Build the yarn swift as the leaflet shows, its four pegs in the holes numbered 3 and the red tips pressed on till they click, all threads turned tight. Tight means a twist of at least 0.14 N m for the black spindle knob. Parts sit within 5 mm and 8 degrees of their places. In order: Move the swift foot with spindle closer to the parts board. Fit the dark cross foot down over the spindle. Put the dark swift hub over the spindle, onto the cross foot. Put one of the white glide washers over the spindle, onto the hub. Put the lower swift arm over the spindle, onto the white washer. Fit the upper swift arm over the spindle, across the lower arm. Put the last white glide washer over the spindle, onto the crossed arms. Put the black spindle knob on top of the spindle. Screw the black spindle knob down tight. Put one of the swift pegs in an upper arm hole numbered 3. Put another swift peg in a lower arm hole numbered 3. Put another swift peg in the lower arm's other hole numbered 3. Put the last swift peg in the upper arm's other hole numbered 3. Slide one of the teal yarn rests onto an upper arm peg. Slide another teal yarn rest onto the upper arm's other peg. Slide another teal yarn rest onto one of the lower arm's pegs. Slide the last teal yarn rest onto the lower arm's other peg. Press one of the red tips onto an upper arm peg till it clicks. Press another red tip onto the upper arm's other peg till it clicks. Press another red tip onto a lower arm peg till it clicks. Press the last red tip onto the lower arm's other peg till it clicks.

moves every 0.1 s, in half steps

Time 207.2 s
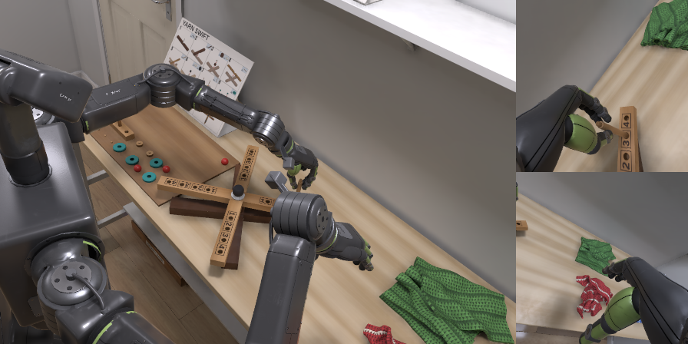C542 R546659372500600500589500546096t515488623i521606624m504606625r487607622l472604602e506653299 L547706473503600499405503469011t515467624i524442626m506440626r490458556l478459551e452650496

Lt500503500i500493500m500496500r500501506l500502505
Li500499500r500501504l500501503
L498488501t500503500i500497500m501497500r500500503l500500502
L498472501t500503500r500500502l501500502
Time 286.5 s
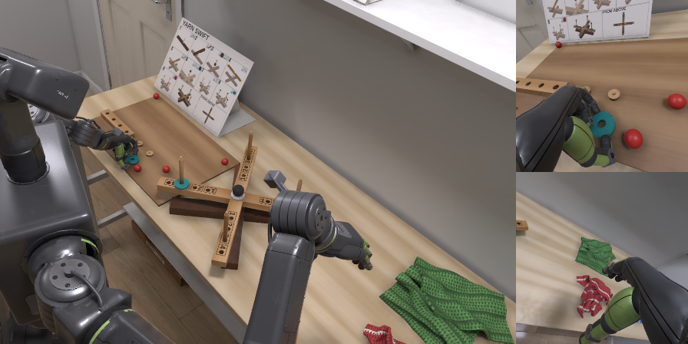C542 R545659373500600500589500546096t515488623i521606624m504606625r487607622l472604602e506653300 L418749530540591490479498402023t517479607i516427608m506456574r490460566l478461559e333662497

Lt500498499i501503499m500500497r500500498l500499498
Lt500497499i501504498r500500497l501500497
Lt501496499i501505499m500500497l501499497
Lt500495499i500505499m500500497r500500497l501499497
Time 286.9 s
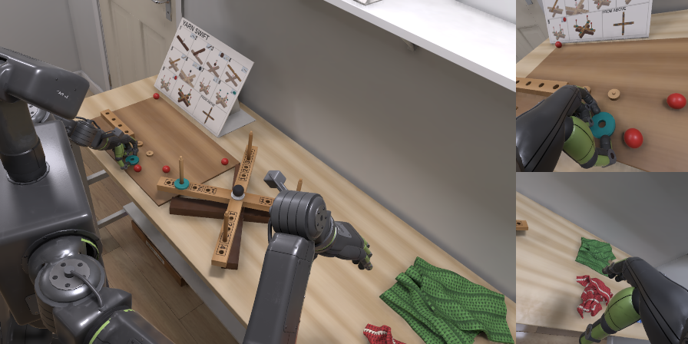C542 R545659373500600500589500546096t515488623i521606624m504606625r487607622l472604602e506653300 L418749530540591490479498402022t516480606i517428607m506456571r490460563l479461557e333662497

Lm500500497r500500497
Lm500500497l500500498
L500490500t501495499m500500497r500500497l500500498
L500472500
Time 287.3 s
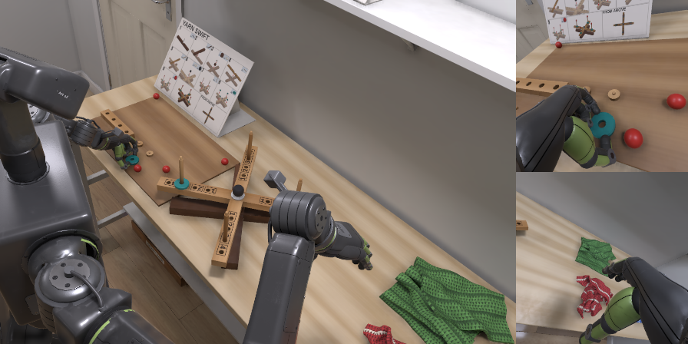C542 R545659373500600500589500546096t515488623i521606624m504606625r487607622l472604602e506653300 L418749530540591490479499402022t516479607i517428608m506456568r490460560l479460554e333661496

L506450499m500500497r500499497l500499498
L516426497500502500500
L531414496500506500500i501505498m500500497r500499498l500499498
L548410495500512500500
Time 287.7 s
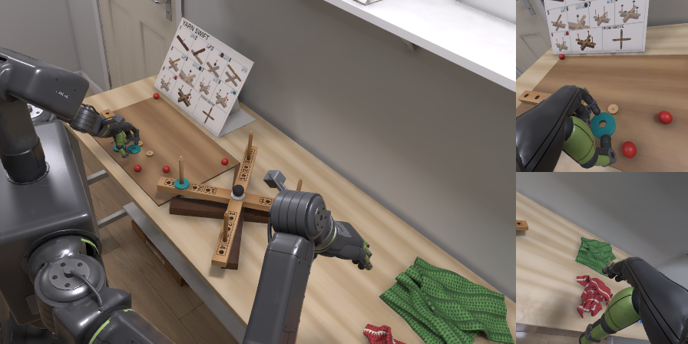C542 R545659373500600500589500546096t515488623i521606624m504606625r487607622l472604602e506653300 L421734530540591490478499403022t517479607i517428608m506456565r490459558l479459552e332654496

L562410496500518500500
L568410495500518500500m500499499r499499499
L570412494500516500500
L574416492499516498500
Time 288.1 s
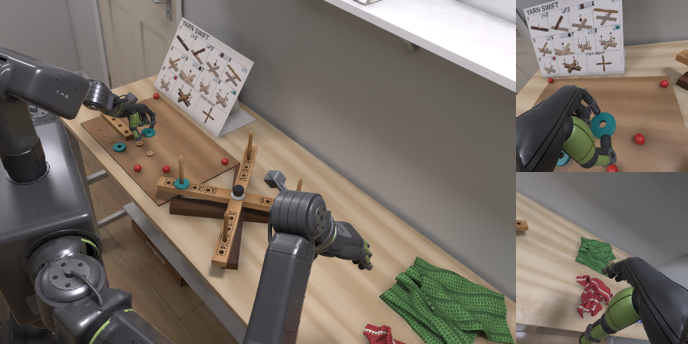C542 R545659373500600500589500546096t515488623i521606624m504606625r487607622l472604602e506653300 L435715529538591485466499406022t517479607i517428608m506455563r490458557l478459551e336648501

L581424493499518498500
L590436494500520500500
L598450492500524500500
L604462491501526497500
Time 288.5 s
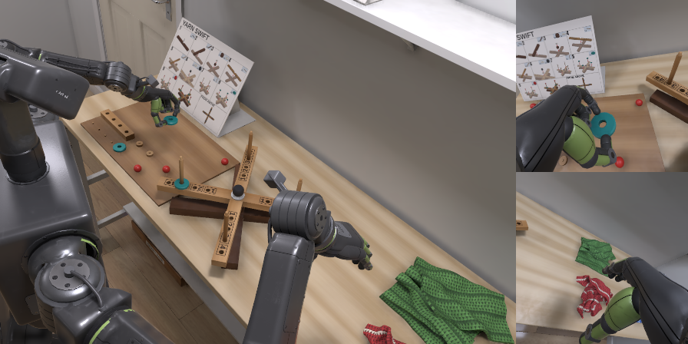C542 R545659373500600500589500546096t515488623i521606624m504606625r487607622l472604602e506653300 L454702527535591479451499413023t517479607i517428608m506455563r490458556l478459551e349650511

L606478491501526497500
L608490490500526500500
L609494489500526500500
L607496488502526499500e602510530
